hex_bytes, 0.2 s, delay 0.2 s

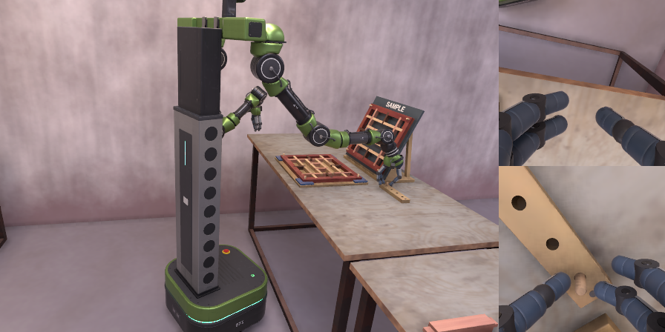R 716 649 1629, -4 100 4, -95 -5 29, 27, tips 0 -18 146, 12 34 147, -12 17 147. L 68 532 2131, 10 99 11, -34 -7 94, 23, tips 0 21 145, 12 -20 147, -12 -19 146. Base. Camera 677, 2 34 94, 100 -5 0

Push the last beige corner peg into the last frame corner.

800800800800800800E098008167FC8008008008007E27F9800800800800800800D11800800800800800800800800800800800800
